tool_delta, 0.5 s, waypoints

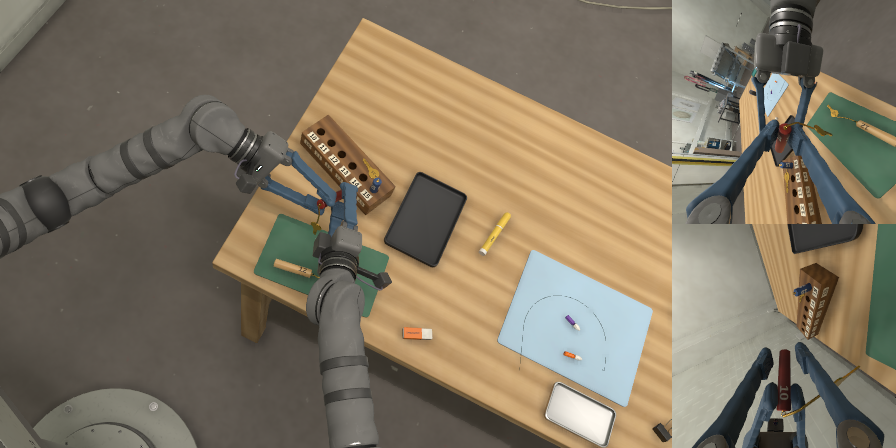R 164 1091 512, 11 35 93, -26 91 -32, 36. L 122 1064 493, 84 43 -34, -51 84 -19, 16. Camera 1286, 12 91 39, 99 -14 0

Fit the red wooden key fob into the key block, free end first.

R518500438 L476493494505495485484
